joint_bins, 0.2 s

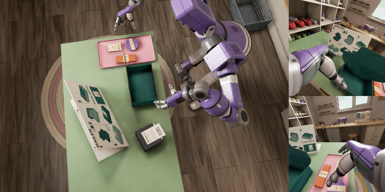R joints 19 76 35 132 77 -60 70, 475 -269 979, 25 61 -76, 95 -32 5, 72, tips 15 -12 123, 15 105 124, 6 43 74, -10 40 67. L joints 73 74 1 131 85 -84 93, 461 236 1058, 22 -70 -68, -88 -45 17, 96, tips 15 12 123, 21 -106 124, 4 -106 125, -13 -107 122. Torso joints 296. Base. Camera 741 699 2435, -13 -34 -93, -92 40 -2

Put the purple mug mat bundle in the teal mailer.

125 126 120 117 152 137 83 191 128 128 128 128 128 128 128 128 128 128 128 128 128 128 128 128 128 128 128 255 128 128 128 128 128 128 128 128 128 128 128 128 128 128 128 128
